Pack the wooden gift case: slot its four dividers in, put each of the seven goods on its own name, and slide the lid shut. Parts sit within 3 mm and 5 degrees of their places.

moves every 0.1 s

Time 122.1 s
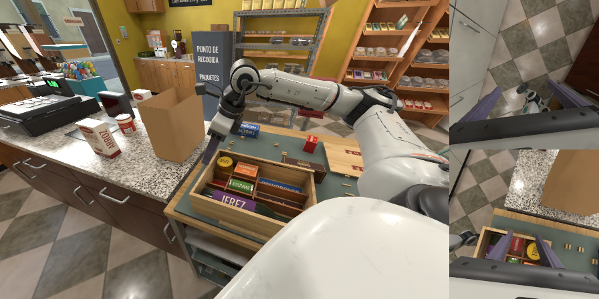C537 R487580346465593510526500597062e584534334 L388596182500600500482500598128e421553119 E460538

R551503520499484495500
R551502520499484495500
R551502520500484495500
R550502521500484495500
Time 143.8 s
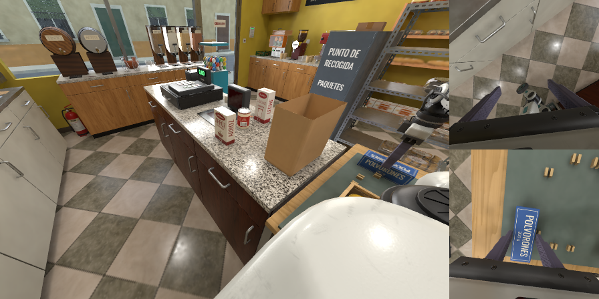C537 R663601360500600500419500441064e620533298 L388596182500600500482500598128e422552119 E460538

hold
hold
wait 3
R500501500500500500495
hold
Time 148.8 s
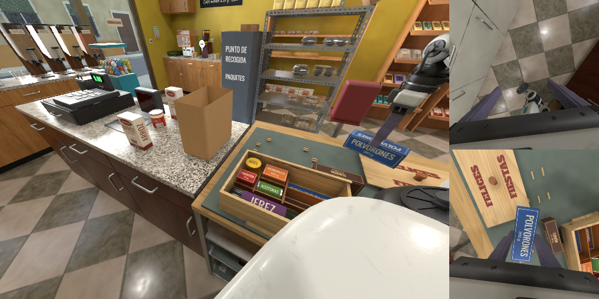C537 R631573357500600501419501441057e623519282 L388596182500600500482500598128e422552119 E460538

R447498500
R457498500
R470499501
R484499501
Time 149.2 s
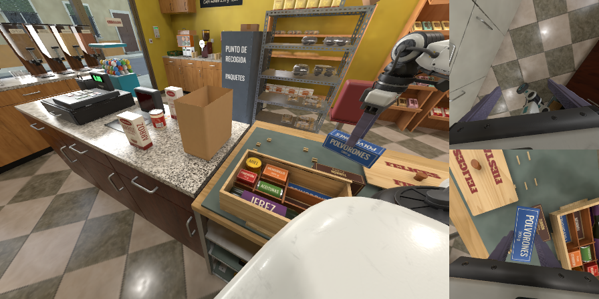C537 R610573356500600501419500442057e622517283 L388596182500600500482500598128e422552119 E460538

hold
R500498500500500501500
hold
R500499500
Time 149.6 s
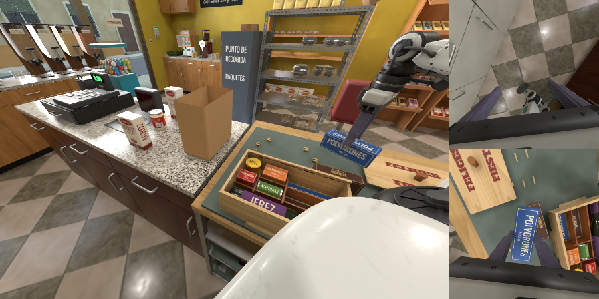C537 R609573357499600500419499441057e622517283 L388596182500600500482500598128e421552119 E460538

B500500499
B497500492
B492500479
R502499498 B487500463
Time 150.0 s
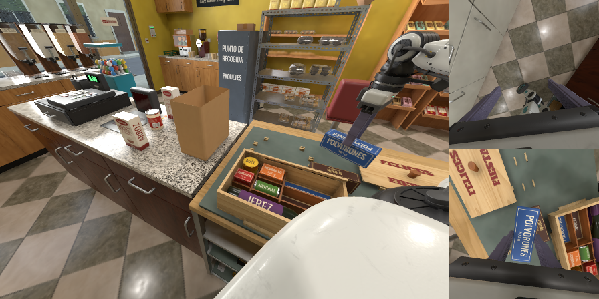C537 R609573357499600500419499441057e623517283 L388596182500600500482500598128e422552119 E460538

L501500500 B482501450
L500500501 B479501440
R500498499 B476502433
R501498499 B475502429
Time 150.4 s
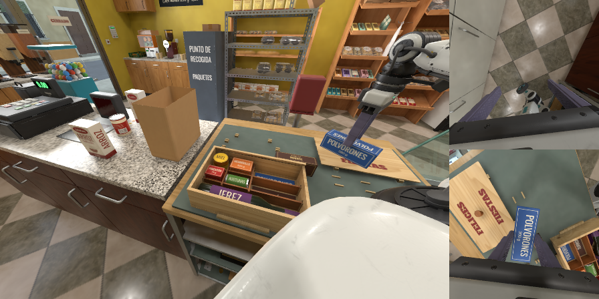C537 R609573356499600500419499441057e622517282 L388596182500600500482500598128e421552119 E460538

B475502430
B477501434
B480501441
B483501452
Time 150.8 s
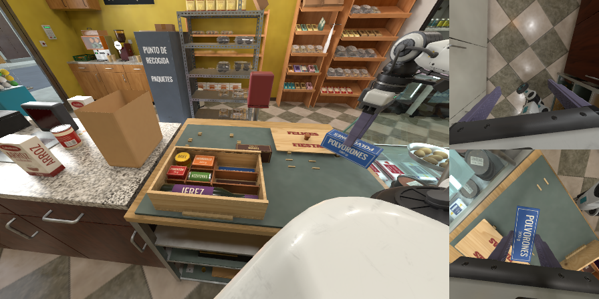C537 R609573356499600501419499442057e624517279 L388596182500600500482500598128e419552120 E460538

R498499500 B488501465
B493500480
R498499501 L499500499
R498499502 L500500499
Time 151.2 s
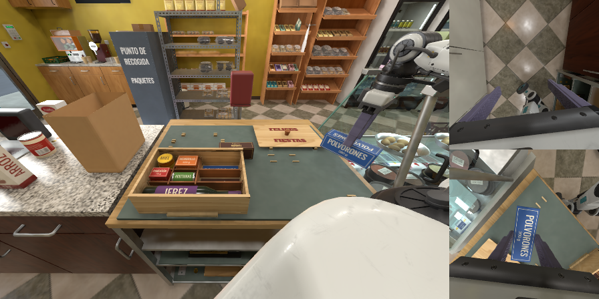C537 R609573356499600501419499441057e622517283 L388596182500600500482500598128e421552119 E460538

hold
hold
hold
R490499500500490500500
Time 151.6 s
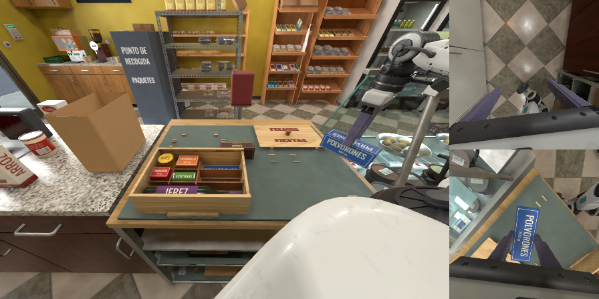C537 R609573357499600500419499441057e622517283 L388596182500600500482500598128e422552119 E460538

R478499500500478500500
R468499500499468500500
R463499499499462501500
R460499499499460501500e497511518
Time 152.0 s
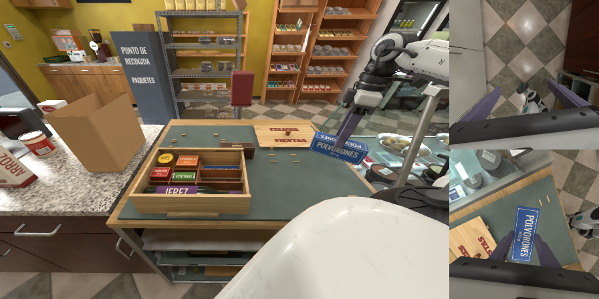C537 R596573357499600499452498412057e621519287 L388596182500600500482500598128e422552119 E460538

R460499499499459501500e495507519
R460499500499459500500e492500520
R461499500499459500500e490499522
R461499500499459500500e489500523
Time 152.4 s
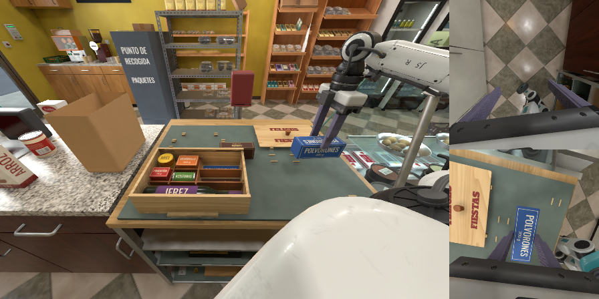C537 R579573356500600497513497401057e618520296 L388596182500600500482500598128e422552119 E460538

R461499500499460500500e487495522
R461499500499460500500e485493522
R461499500499460500500e484495523
R465499500499465500500e486507524
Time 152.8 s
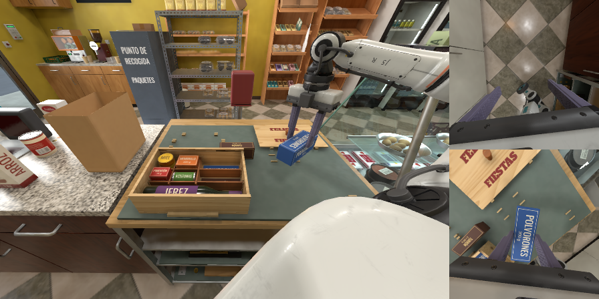C537 R562573356504600496568494427057e612519307 L388596182500600500482500598128e422552119 E460538

R471499500500470501500e487507520
R474498501500472501500e487490512
R471497501500469500500e482471509
R466498501500466499500
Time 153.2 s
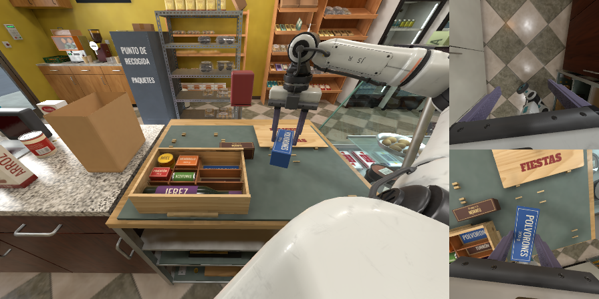C537 R549573356506600497594493466057e605515313 L388596182500600500482500598128e421552119 E460538

R463499501500463500500
R461498501500461500500
R460498501501460500500
R459498502501459500500
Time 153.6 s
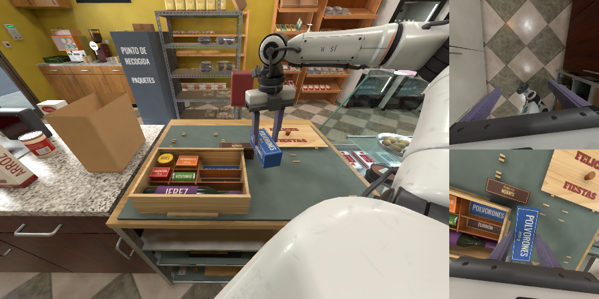C537 R535574357508600500598492516057e592503319 L388596182500600500482500598128e422552119 E460538

R459498502501459500500
R460498502501459500500
R460498502501459500500
R459497502501459500500e473499512
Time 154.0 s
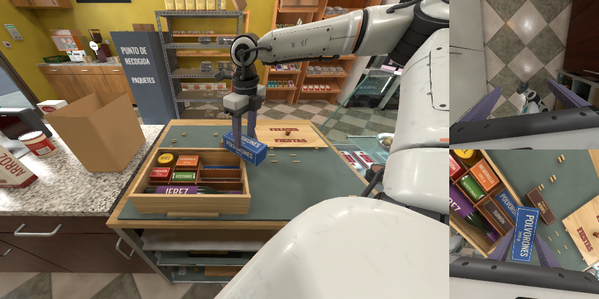C537 R515574357507600506564491576057e579497323 L388596182500600500482500598128e422552119 E460538

R459498502501459500500e474502512
R460499502501460500500e475500509
R466498501501466501500
R475498500501475501500
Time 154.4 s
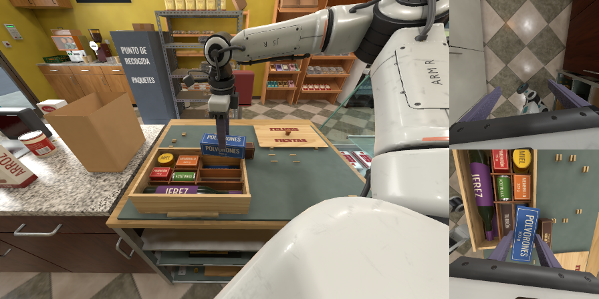C537 R498573358502599510512490599057e568497327 L388596182500600500482500598128e422552119 E460538

R486498500501486500500
R495499500501495500500
hold
R501498500
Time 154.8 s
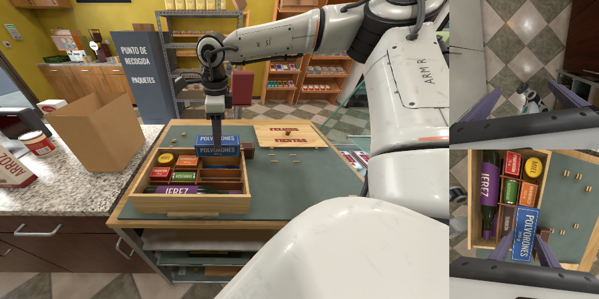C537 R495573358501599511499489599057e565497328 L388596182500600500482500598128e422552119 E460538

hold
hold
hold
R504506500500501500500
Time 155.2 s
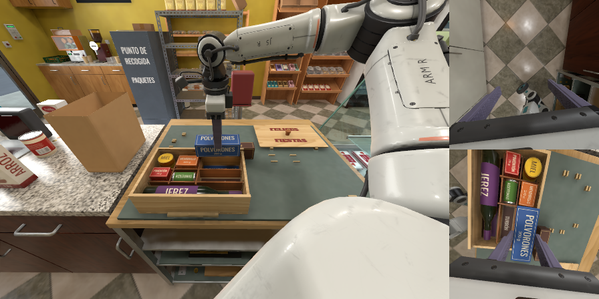C537 R495573358501599511499489599057e565497328 L388596182500600500482500598128e422552119 E460538

R507514499500502500500
R506523499500502500500
R503527500
R500526500
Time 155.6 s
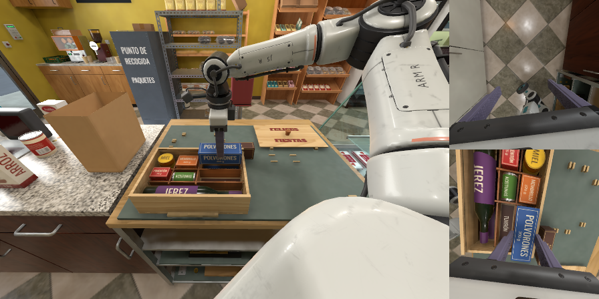C537 R497584358501599511501489599057e567499329 L388596182500600500482500598128e422552119 E460538

R500523499
R500518499
R500516499e499508505
R500514500
